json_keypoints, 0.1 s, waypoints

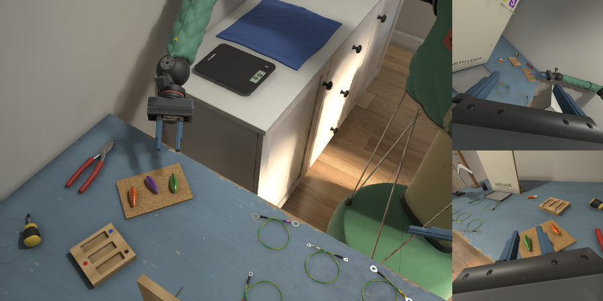R 825 -157 105, 36 86 -35, 93 -35 9, 35. L 588 378 295, 73 -65 -19, -53 -72 44, 110. Camera 950 540 910, -24 -60 -76, -93 37 0
{"right": {"points": [782.1, -261.1, 147.5, 799.5, -147.9, 102.4, 850.7, -167.1, 107.5]}, "left": {"points": [500.3, 456.8, 318.6, 553.4, 331.2, 323.9, 622.6, 425.3, 266.8]}}

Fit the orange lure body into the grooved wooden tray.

{"right": {"points": [860.6, -238.4, 139.5, 863.0, -133.6, 74.9, 915.9, -147.9, 77.0]}, "left": {"points": [500.1, 458.3, 318.0, 553.1, 332.6, 323.4, 622.5, 426.7, 266.4]}}
